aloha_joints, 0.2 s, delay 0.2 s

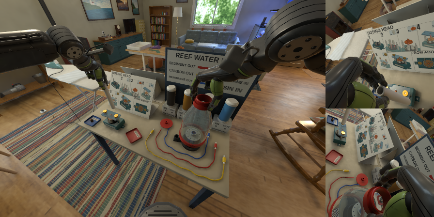R joints 122 53 -83 124 98 -79 45, 373 -138 409, 2 0 -100, 86 50 1, 49, tips 16 15 124, 24 78 126, 6 80 125, -10 43 56, -22 42 51. L joints 131 48 -121 95 85 -69 62, 553 271 368, 1 -1 -100, -96 -27 -1, 13, tips 15 -31 124, 24 -60 126, 6 -58 125, -10 -43 56, -22 -42 51. Torso joints 448. Base. Head 0 42. Camera 97 -10 626, 75 0 -66, 0 -100 -1
[2.292, 0.833, -2.107, 1.658, 1.480, -1.207, 1.080, 0.13, 0.015, -0.031, 0.124, 0.024, -0.060, 0.126, 0.006, -0.058, 0.125, -0.010, -0.043, 0.056, -0.022, -0.042, 0.051, 2.126, 0.933, -1.454, 2.168, 1.704, -1.373, 0.789, 0.51, 0.016, 0.015, 0.124, 0.024, 0.078, 0.126, 0.006, 0.080, 0.125, -0.010, 0.043, 0.056, -0.022, 0.042, 0.051, 0.448, 0.000, 0.000, 0.000, -0.001, 0.732]

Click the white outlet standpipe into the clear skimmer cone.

[2.191, 0.780, -2.102, 1.754, 1.398, -1.088, 1.144, 0.00, 0.017, -0.042, 0.122, 0.023, -0.053, 0.123, 0.005, -0.055, 0.124, -0.010, -0.043, 0.055, -0.021, -0.042, 0.051, 1.961, 0.991, -1.403, 2.029, 1.858, -1.269, 0.204, 0.36, 0.019, 0.054, 0.112, 0.022, 0.059, 0.122, 0.006, 0.060, 0.120, -0.010, 0.043, 0.056, -0.021, 0.042, 0.051, 0.448, 0.000, 0.000, 0.000, -0.001, 0.732]
